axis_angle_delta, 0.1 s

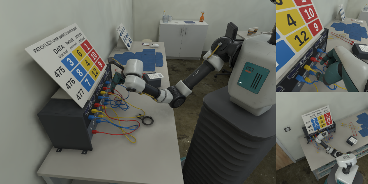R 509 -440 225, 48 -26 -84, -44 -90 2, 14, tips 14 27 124, 15 67 126, 6 43 73, -10 40 65, -21 39 58. Base. Camera 726 240 683, -39 -71 -58, -87 49 0

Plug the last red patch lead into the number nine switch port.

position: -0.1 -0.2 0.2; rotation: 0.17 0.15 0.97 8.7; thumb: 0.0 0.0 0.0; index: 0.0 0.0 0.0; middle: 0.0 0.0 0.1; ring: 0.0 0.0 0.0; little: 0.0 0.0 0.1
base: 0.0 0.0 0.0
